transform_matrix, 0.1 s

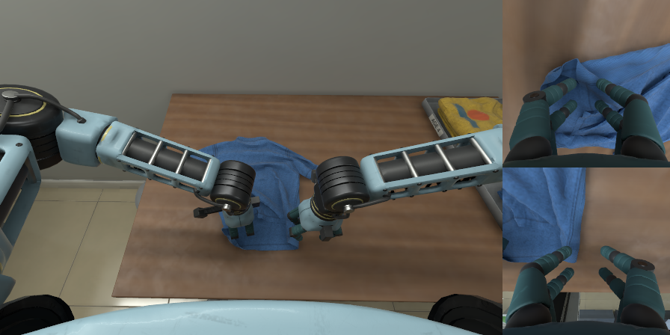R 288 -140 68, 0 0 -100, 2 -100 0, 39, tips 19 -27 131, 19 27 131, -19 27 131, -19 -27 131. L 324 30 35, 9 0 -100, 97 21 9, 27, tips 19 21 131, 19 -21 131, -19 -22 131, -19 21 131. Base. Head 0 57. Camera 123 -1 596, 54 0 -84, 0 -100 0
right matrix: 1.000 0.018 -0.001 0.288 0.018 -1.000 -0.004 -0.140 -0.001 0.004 -1.000 0.068; gripper: 0.039; thumb: 0.019 -0.027 0.131; index: 0.019 0.027 0.131; middle: -0.019 0.027 0.131; ring: -0.019 -0.027 0.131
left matrix: -0.206 0.974 0.091 0.324 0.978 0.207 0.001 0.030 -0.018 0.089 -0.996 0.035; gripper: 0.027; thumb: 0.019 0.021 0.131; index: 0.019 -0.021 0.131; middle: -0.019 -0.022 0.131; ring: -0.019 0.021 0.131
base: 0.000 0.000 0.000
head: -0.001 1.001

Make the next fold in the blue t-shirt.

right matrix: 1.000 0.017 -0.001 0.289 0.017 -1.000 -0.005 -0.142 -0.001 0.005 -1.000 0.066; thumb: 0.019 -0.028 0.131
left matrix: -0.299 0.949 0.099 0.325 0.954 0.300 0.002 0.027 -0.027 0.095 -0.995 0.023; gripper: 0.026
head: -0.002 1.002
